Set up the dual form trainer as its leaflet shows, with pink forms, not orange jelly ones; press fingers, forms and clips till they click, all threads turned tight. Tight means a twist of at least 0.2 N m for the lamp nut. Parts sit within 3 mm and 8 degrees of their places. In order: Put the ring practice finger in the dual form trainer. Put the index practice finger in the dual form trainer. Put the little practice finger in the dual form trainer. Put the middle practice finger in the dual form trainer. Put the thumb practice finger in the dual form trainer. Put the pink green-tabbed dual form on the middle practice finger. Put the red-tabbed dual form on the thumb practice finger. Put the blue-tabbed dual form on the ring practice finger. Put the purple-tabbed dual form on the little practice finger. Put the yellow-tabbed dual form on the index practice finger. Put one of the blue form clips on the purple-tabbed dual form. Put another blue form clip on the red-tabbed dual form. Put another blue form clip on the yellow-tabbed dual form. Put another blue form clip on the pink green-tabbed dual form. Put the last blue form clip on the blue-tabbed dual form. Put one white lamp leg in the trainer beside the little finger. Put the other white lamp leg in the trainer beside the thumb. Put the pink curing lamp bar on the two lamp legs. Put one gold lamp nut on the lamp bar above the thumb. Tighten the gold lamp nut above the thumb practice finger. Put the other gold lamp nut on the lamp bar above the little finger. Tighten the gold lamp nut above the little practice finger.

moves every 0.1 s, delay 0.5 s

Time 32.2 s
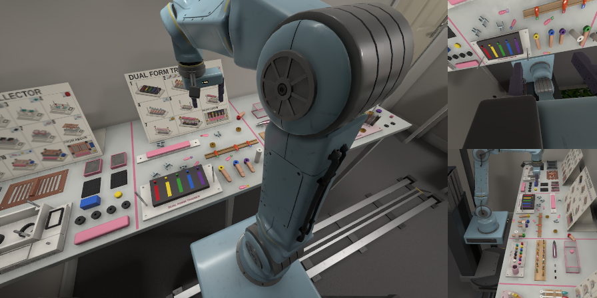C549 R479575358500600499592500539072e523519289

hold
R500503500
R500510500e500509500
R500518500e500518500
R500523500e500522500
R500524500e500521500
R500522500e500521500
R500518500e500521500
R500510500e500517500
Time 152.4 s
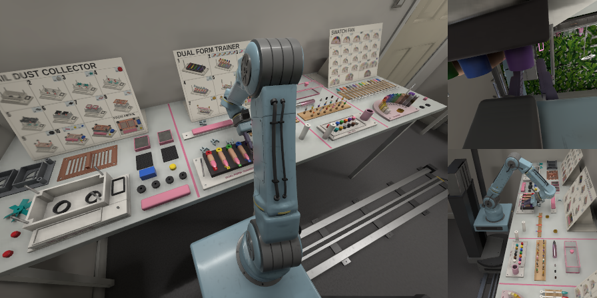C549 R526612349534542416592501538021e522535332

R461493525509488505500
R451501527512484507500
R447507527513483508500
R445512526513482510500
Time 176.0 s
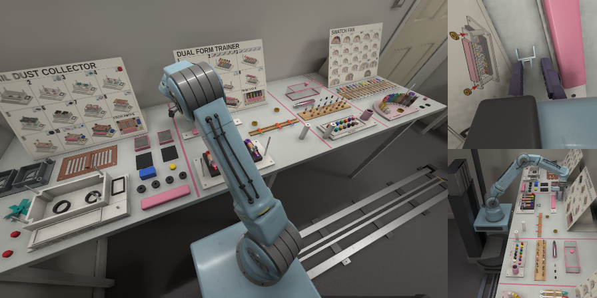C549 R472626402542590508521499402028e485547330

hold
hold
hold
hold
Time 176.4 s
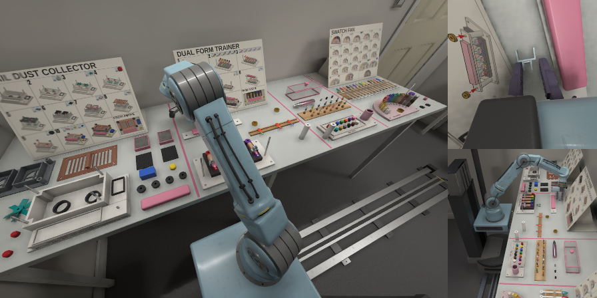C549 R472627402542590508521499402020e485547331

hold
R500495500
R501488499500499501500
R503479493499495505500
R507474486497489510500
R512472476493480517500
R515476467489473523500
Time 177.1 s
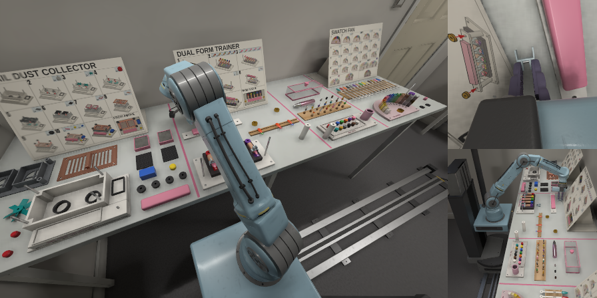C549 R472627402542590508521499402013e485547331

R517480464487471523500
R516485465486472520500
R516489465483473518500
R517490464481473517500
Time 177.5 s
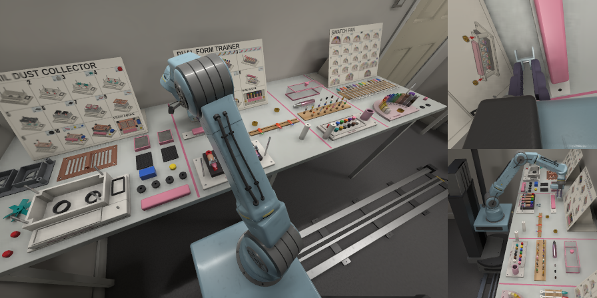C549 R473620400537593509527499404013e492540326

R519491463479472515500
R521491461476471513500
R523493459473469511500e515504513
R525494457471468508500e513506517
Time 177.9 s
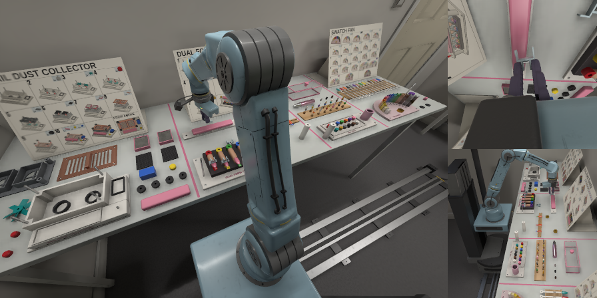C549 R481610384500600498566499425013e513528315

R527494458470468505500
R527496459470468501500
R526499462471470498500
R523502468476474496500
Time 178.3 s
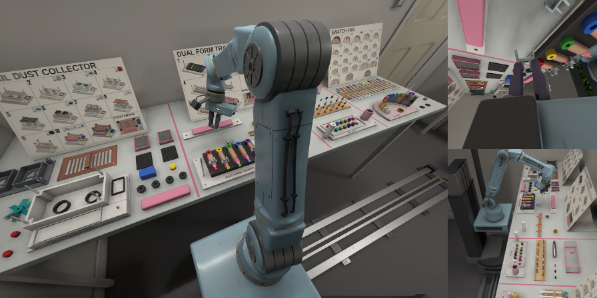C549 R489605368485592465591499458013e522526314

R519506475481479495500
R512508485488487496500
R506509493494493498500
R503505497498497499500
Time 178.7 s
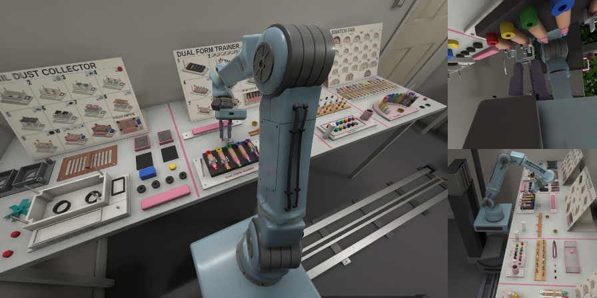C549 R501603349504567426600500506013e526528320

hold
R500500500
hold
hold
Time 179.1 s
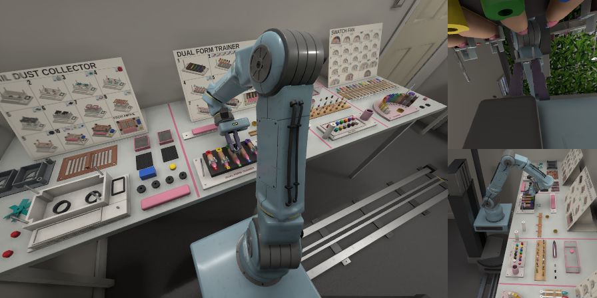C549 R509604338532544416593501536013e525531325

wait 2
R500503500
R499506500
R499508500
R500508500
R500508500
R500508500
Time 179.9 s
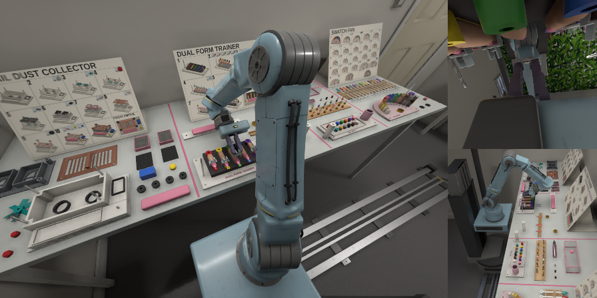C549 R509606337534542416592501538013e525532326

R500506500
R500505500
R500505500501500501500
R501506499
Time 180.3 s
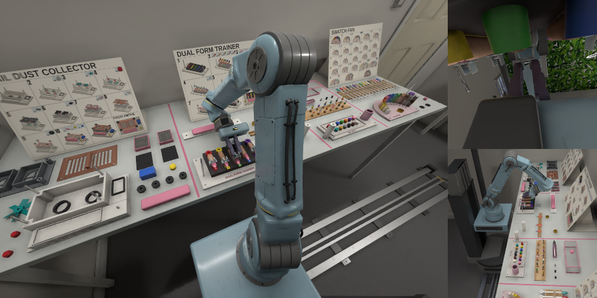C549 R509609337534542416592501538013e524533328

R501507499501499502500
R501508499502499502500
R501508498502500502500
hold
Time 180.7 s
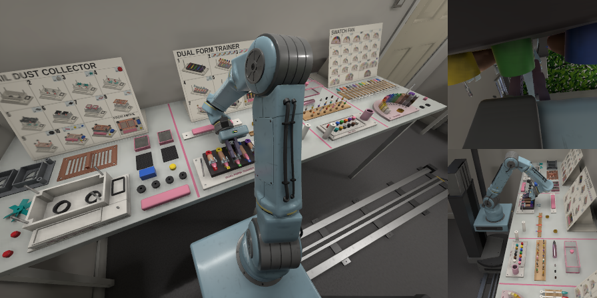C549 R509612337534542416592501538013e524534330

hold
R501504499500500501500
R501501500
R501499500499500500500
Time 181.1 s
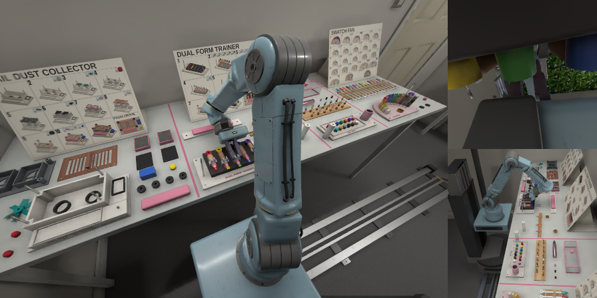C549 R509613337534543416592501539014e524534330

R501498500
R500498500
hold
hold
